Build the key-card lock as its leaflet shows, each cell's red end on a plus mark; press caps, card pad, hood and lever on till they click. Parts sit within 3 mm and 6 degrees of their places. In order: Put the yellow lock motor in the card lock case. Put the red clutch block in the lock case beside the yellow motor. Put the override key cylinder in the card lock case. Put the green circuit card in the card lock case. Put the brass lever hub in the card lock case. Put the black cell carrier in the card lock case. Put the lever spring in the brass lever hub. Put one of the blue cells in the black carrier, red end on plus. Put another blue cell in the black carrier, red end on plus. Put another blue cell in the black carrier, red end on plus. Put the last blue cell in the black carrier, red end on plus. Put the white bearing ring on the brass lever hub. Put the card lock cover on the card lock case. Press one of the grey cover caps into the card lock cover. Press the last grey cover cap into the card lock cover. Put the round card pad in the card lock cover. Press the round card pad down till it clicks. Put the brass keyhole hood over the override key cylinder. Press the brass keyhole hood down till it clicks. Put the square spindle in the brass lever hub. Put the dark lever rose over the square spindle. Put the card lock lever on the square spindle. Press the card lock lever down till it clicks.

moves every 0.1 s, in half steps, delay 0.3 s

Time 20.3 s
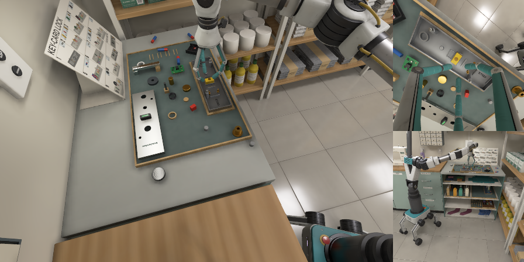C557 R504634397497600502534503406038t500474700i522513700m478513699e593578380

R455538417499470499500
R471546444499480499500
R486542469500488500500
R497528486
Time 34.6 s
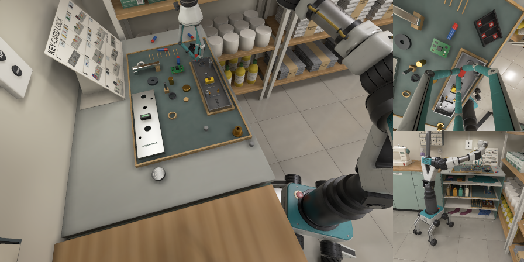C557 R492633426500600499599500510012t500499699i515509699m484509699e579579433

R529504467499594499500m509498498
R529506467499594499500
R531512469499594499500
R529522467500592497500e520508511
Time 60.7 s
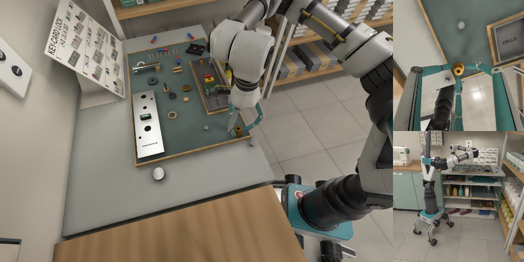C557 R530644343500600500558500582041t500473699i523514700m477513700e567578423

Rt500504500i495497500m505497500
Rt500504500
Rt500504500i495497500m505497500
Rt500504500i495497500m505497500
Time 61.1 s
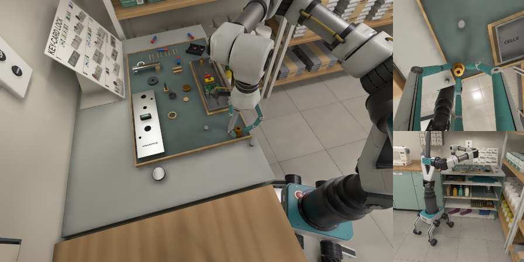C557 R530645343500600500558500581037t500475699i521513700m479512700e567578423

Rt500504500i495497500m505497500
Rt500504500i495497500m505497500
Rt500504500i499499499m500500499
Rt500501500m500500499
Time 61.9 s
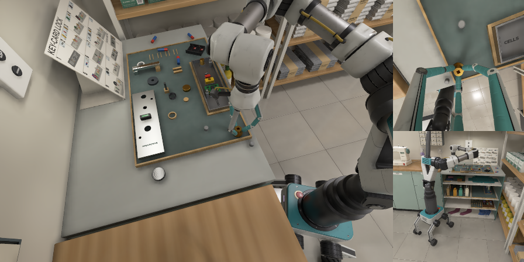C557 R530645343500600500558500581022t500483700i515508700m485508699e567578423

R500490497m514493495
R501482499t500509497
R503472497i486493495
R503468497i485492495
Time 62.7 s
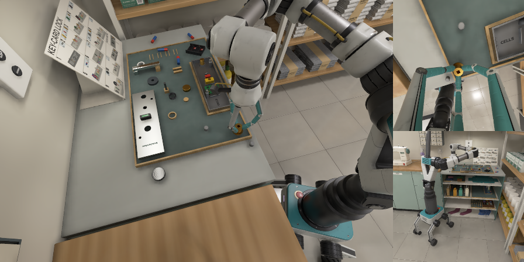C557 R530641343500600500558500581019t500484699i513508700m487507699e567576423

hold
R499482507
R493470521
R483462551501502501500
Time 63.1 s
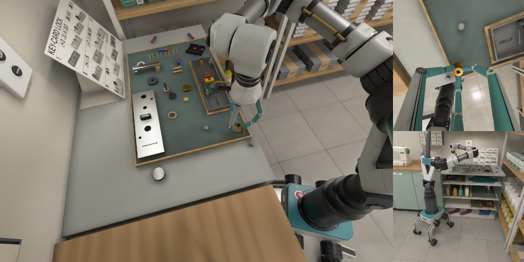C557 R530640343500600500558500581019t500484699i513508700m487507699e567576423

R474466578501504501500
R467474599501506499500e551506542
R464484611e556510543
R461492616503504500500
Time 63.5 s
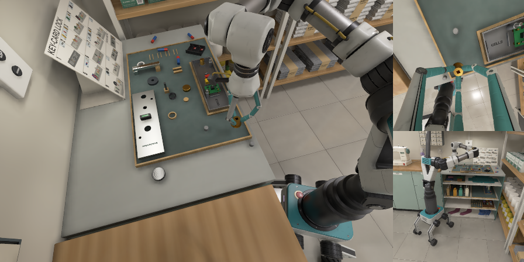C557 R528635348500600500558500581019t500484699i513508700m487507699e569575424

R460494618503504500500
R460498618503506500500
R459498619
R460498618501504501500
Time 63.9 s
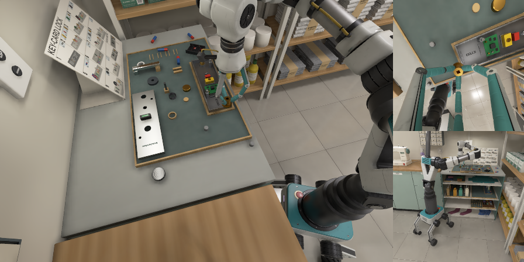C557 R522633366501600500560500580018t500484699i513508700m487507699e578577432

R460496618504504501500
R460500615503506500500
R461506611e510506507
R464516605503504500500
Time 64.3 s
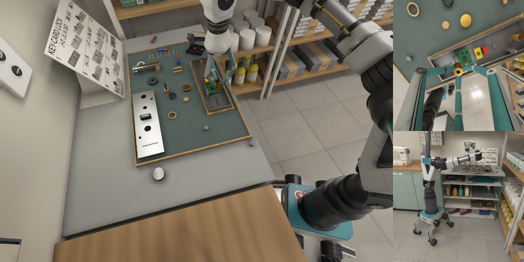C557 R513633391501600500563499578018t500484699i513508700m487507699e585580437

R467524596503504503500
R477532569
R486536543
R496524516
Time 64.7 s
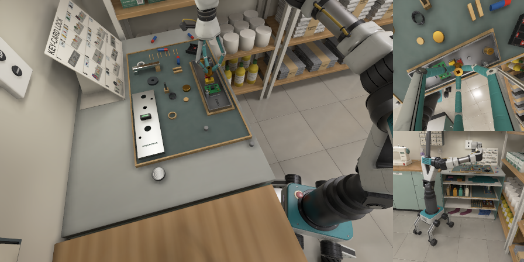C557 R506635411502600501565498576018t500484699i513508700m487507699e587581438

hold
R501498499
hold
hold
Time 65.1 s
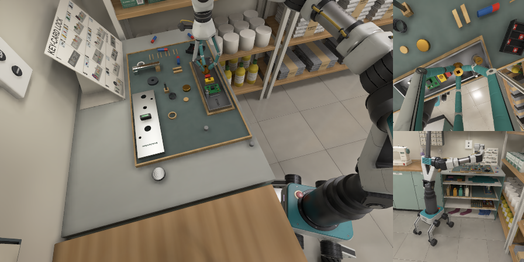C557 R503641419501600502566498575018t500484699i513508700m487507699e588584439

R501498496501502499500
R501500496
R501504496
R503506497
R503508497i483493494
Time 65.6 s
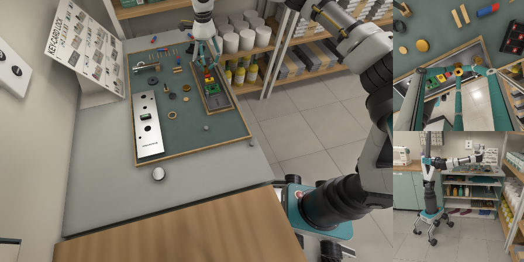C557 R503641419501600502566498575018t500484699i513508700m487507699e588584439

R503508497
R503506497
hold
hold
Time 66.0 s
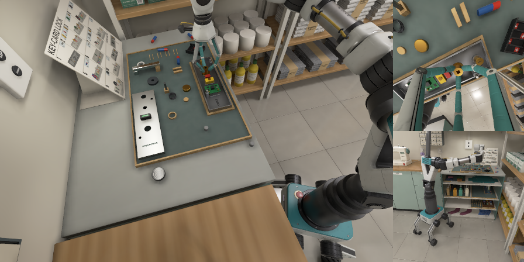C557 R503643419501600502567497575018t500484699i513508700m487507699e588585439

hold
Rt500505499i492496497m508496498
Rt500499500i500500501m500500501
Ri501500500m499500500
Rt500499500i501501500m499501500
Rt500498500i501501499m499501499
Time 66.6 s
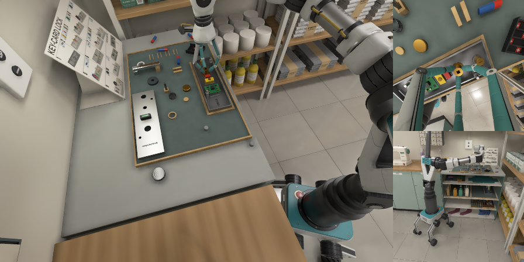C557 R503644419501600502567497575020t500483699i514508700m486508700e588585439

Rt500497500i502502500m498501500
Rt500497500i503502500m497502500
Ri504502500m496502500
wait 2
R500488497
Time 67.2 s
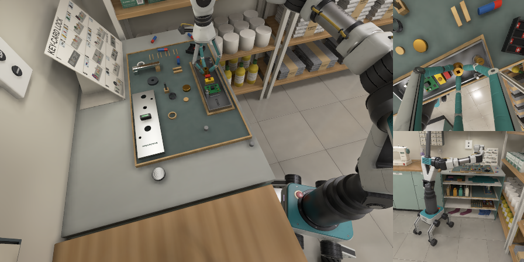C557 R503644419501600502567497575028t500479699i517511700m483510700e588585439

R500470497t500499501
R496452510501496501500t500504501i495497500m505498500
R489444531500490500500
R478450562500482500500t500501500i499499500m501500500
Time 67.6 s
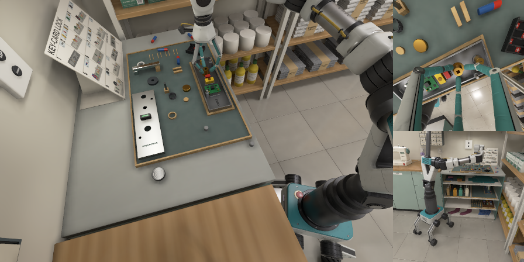C557 R503643419501600502567497575032t500478699i519512700m480511700e588585439

R467464588497476500500t500506498i493496498m506496498
R461482605499472501500t500502500i499499500m501499500
R459494613499470501500t500501500m501499500
R458510611500468503500
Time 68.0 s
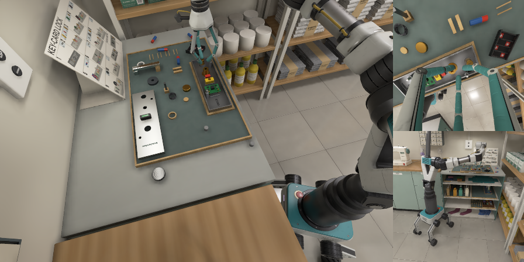C557 R500634426501600502561498579024t500481700i516509700m484509700e586582438

R460526604500470503500
R470538582501476501500
R482546552
R492536523
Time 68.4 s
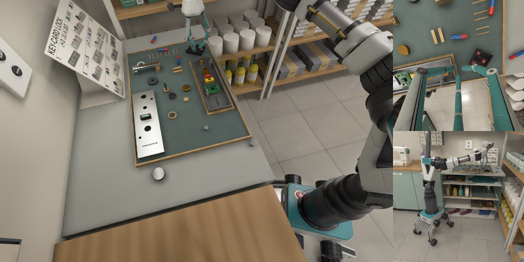C557 R492634446500600499545500589020t500484699i514508700m486508699e580581434

R500520506501498501500
R501504499501498501500
hold
hold
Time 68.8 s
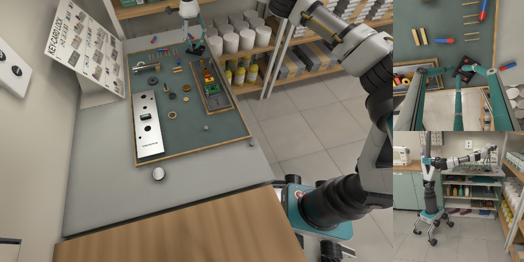C557 R489642456501600500538500593020t500483699i514508700m486508699e574584431

hold
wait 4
R504506496
R504516496
R504522496
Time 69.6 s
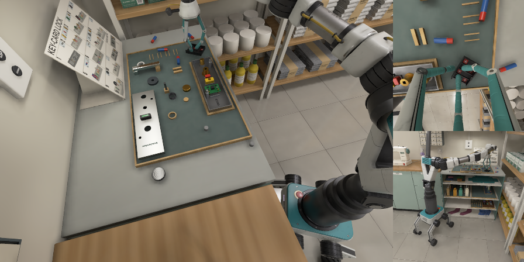C557 R489642456500600500537500593020t500483699i514508700m486508699e574585431

R501520496
R501512496
hold
Ri501500500
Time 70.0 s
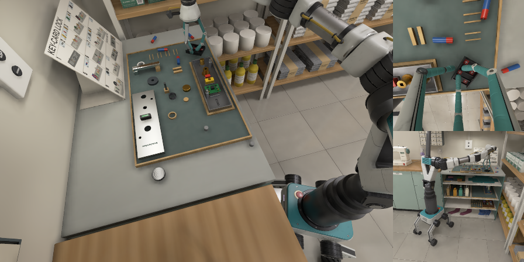C557 R489645456500600500537500593020t500483699i514508700m486508699e575586432

Rt500503500i497498500m502499500
Rt500505500i496497500m503498500
Rt500505500i496497500m503498500
Rt500505500i495497500m503498500
R503496497t500505500i495497500m503498500
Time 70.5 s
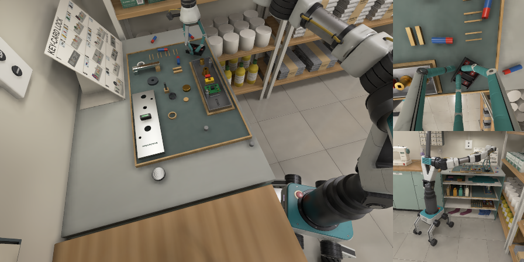C557 R489647456500600500537500593016t500485699i512507700m487507699e575587432

Rt500505500i495497500m503498501
Rt500499500i500500499m504498501
Rt500499499m504497500
Rm506496499
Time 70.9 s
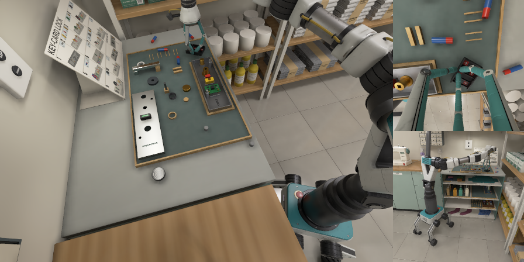C557 R489647456500600500537500593006t500491700i507504700m491505699e575587432

Rt500507498i493495498m506496497
Rt500513496i486492495m511493494
Rt500517494i481489492m516490491
Ri484489492m514490492
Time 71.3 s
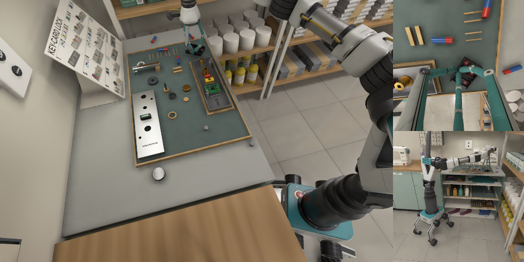C557 R489647456500600500537500593004t500489699i507504699m495503700e575587432

R503488497
R503480497t500514495m514490493
R503470497
R501468496m515490493
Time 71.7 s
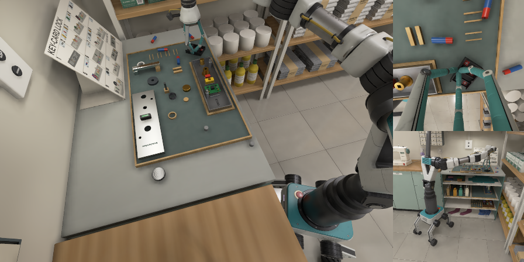C557 R489647456500600500537500593000t500492699i504504699m496503699e575587432

R503474497
hold
hold
hold
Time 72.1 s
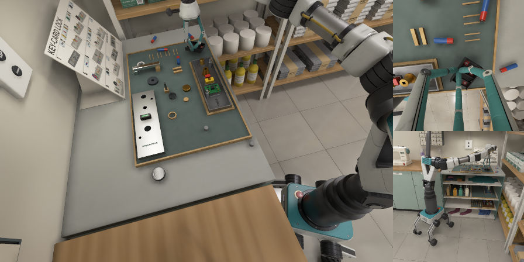C557 R489642456500600500537500593000t500492699i504503699m496503699e575585431

hold
R503480494501504501500
R504460487500510500500
R512438467500528500500
R518430445500548500500e508466500
